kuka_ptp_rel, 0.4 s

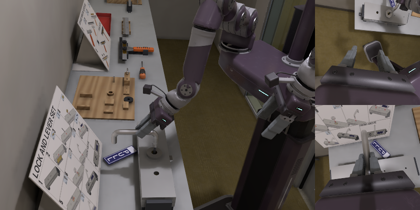R joints -28 69 -24 119 76 -31 152, 530 -67 180, 54 -27 -79, -42 -91 2, 18. L joints 28 -6 22 121 31 44 98, 348 255 381, 22 -29 -93, -53 -84 14, 60. Torso joints 891. Base. Camera 969 685 879, -46 -69 -56, -86 50 8

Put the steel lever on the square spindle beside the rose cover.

R: PTP_REL {A1 -0.07, A2 1.20, A3 0.21, A4 -0.74, A5 -0.99, A6 -0.19, A7 1.23}
R: GRIP(0.0)
